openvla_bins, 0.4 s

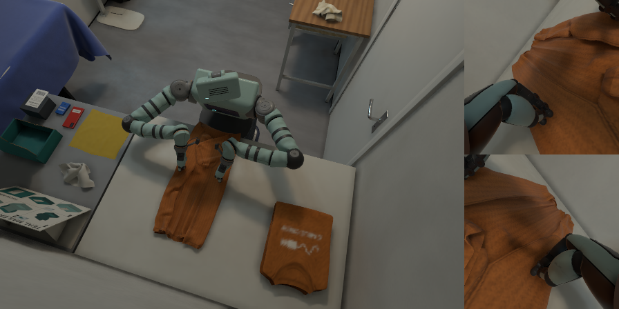R -247 69 1394, -1 46 89, -14 88 -46, 0, tips 9 42 100, 16 33 102, 1 42 106. L -63 119 1369, -3 46 89, 42 -80 43, 0, tips 11 -45 101, 18 -39 104, 3 -37 104. Base. Camera 1315, 1 -42 -91

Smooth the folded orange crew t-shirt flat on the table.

128 128 129 128 128 128 0 129 128 129 127 128 128 128 128 128 128 129 132 128 128 128 0 128 128 128 128 127 128 128 129 128 128 128 128
